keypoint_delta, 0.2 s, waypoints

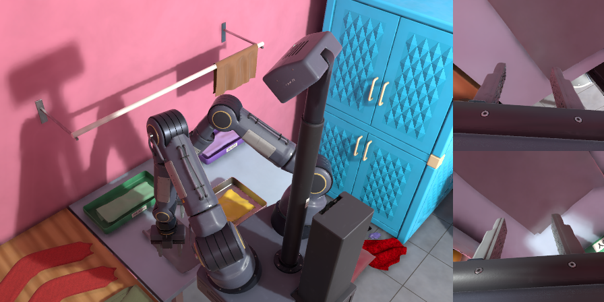R -177 1277 1136, 0 100 0, -100 0 -2, 55. L -172 1278 963, 1 100 0, 100 -1 2, 55. Base. Camera 1351, 1 65 76, 100 -2 0

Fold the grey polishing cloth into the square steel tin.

R515501498505499491496499511 L492501507504499489496499511 B500500500
